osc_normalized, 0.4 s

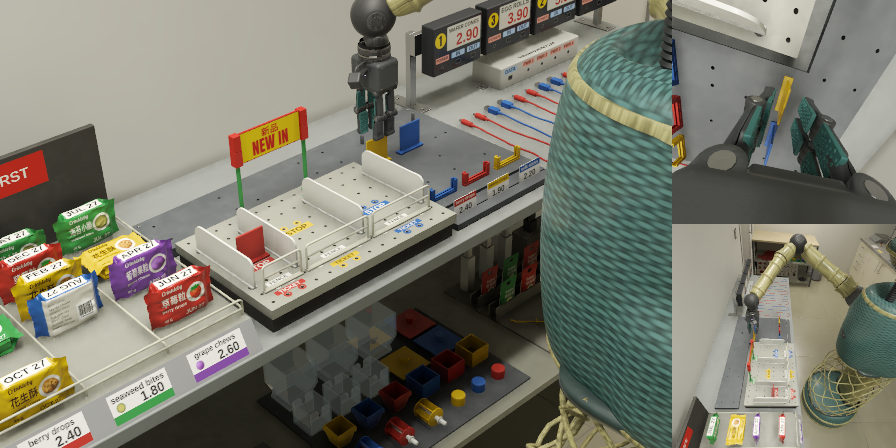R 753 -145 59, 0 0 -100, 100 -4 0, 32. Camera -571 1155 975, 64 -57 -52, -68 -73 -4

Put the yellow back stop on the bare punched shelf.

[0.000, -0.004, -0.152, 0.000, 0.000, 0.000, 0.43]
